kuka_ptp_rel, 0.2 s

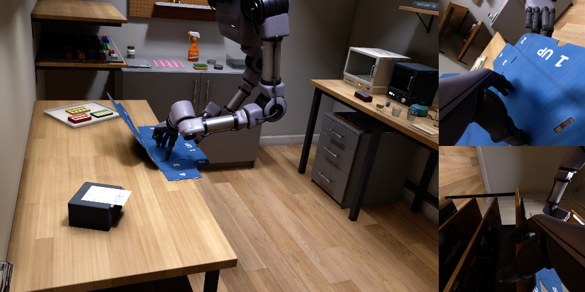R joints -43 -1 75 -62 52 -23, 164 -118 782, 79 14 -60, 3 97 26, 67, tips 15 12 127, 25 94 127, 5 93 126, -11 40 63, -27 37 56. L joints -17 -2 98 -142 72 77, 311 56 838, 23 -1 -97, -3 100 -2, 83, tips 15 1 124, 25 -96 125, 5 -97 125, -11 -40 66, -27 -38 59. Torso joints 661. Base. Camera 652 1407 1485, -36 -84 -40, -93 34 11

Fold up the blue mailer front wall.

R: PTP_REL {A1 -3.68, A2 -0.32, A3 7.40, A4 -2.65, A5 -2.57, A6 6.21}
R: GRIP(60.5)
R: SET_index({index_x 0.0, index_y -0.6, index_z -0.9})
R: SET_ring({ring_x -0.1, ring_y 0.0, ring_z -2.8})
R: SET_little({little_x -0.1, little_y 0.2, little_z -1.7})
L: PTP_REL {A1 0.21, A2 0.00, A3 -0.59, A4 0.10, A5 -0.31, A6 -0.27}
L: GRIP(87.9)
L: SET_thumb({thumb_x -0.1, thumb_y 1.8, thumb_z 0.1})
